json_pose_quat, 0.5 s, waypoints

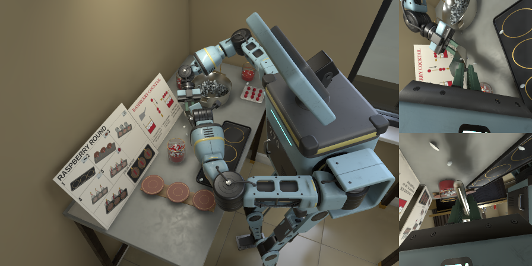R 344 -403 979, 7 84 -54, -100 9 0, 15. L 338 -293 1070, -7 -73 -68, -30 67 -68, 9. Base. Camera 542 608 1970, -16 -66 -74, -98 22 1
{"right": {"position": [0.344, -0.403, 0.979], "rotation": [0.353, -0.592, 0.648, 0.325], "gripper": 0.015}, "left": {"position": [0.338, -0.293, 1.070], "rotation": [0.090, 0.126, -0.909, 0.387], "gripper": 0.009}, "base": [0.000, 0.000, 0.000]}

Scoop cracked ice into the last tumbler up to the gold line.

{"right": {"rotation": [0.353, -0.593, 0.648, 0.324], "gripper": 0.000}, "left": {"position": [0.345, -0.291, 1.091], "rotation": [0.058, 0.045, -0.916, 0.395], "gripper": 0.008}}
